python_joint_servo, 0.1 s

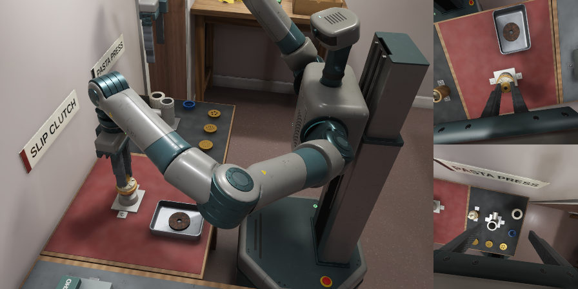R joints 140 5 -121 58 144 -100 44, 613 -38 252, 0 0 -100, 0 -100 0, 128. L joints 118 51 -95 87 107 -107 -149, 610 383 93, 0 0 -100, 11 99 0, 24. Torso joints 447. Base. Camera 330 1034 770, 5 -77 -64, -99 -10 4
right.servo_j([2.447, 0.092, -2.112, 1.020, 2.505, -1.741, 0.761])
right.gripper.move(0.128)
left.servo_j([2.058, 0.887, -1.666, 1.510, 1.864, -1.865, -2.594])
left.gripper.move(0.024)
torso.move(0.447)
base.move(0.000, 0.000, 0.000)

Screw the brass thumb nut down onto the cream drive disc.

right.servo_j([2.447, 0.092, -2.112, 1.019, 2.505, -1.742, 0.760])
left.servo_j([2.080, 0.884, -1.698, 1.507, 1.877, -1.852, -2.200])
left.gripper.move(0.037)
